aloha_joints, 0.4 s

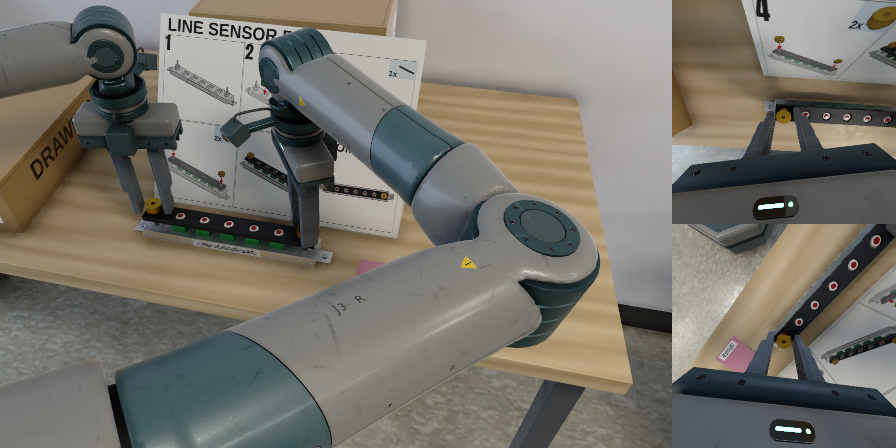R joints 75 61 -71 103 -96 97 -70, 578 -411 58, 0 0 -100, 94 35 0, 35. L joints 85 -10 -83 61 82 -94 70, 631 -174 58, 0 0 -100, -1 -100 0, 35. Torso joints 546. Camera 11 -455 604, 73 0 -69, 0 -100 1
[1.482, -0.172, -1.447, 1.072, 1.425, -1.648, 1.222, 0.28, 1.316, 1.070, -1.247, 1.802, -1.673, 1.692, -1.221, 0.27, 0.546]

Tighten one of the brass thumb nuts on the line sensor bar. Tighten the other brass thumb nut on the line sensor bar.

[1.467, -0.174, -1.417, 1.067, 1.398, -1.669, 2.253, 0.28, 1.342, 1.074, -1.279, 1.799, -1.659, 1.679, -2.261, 0.27, 0.545]
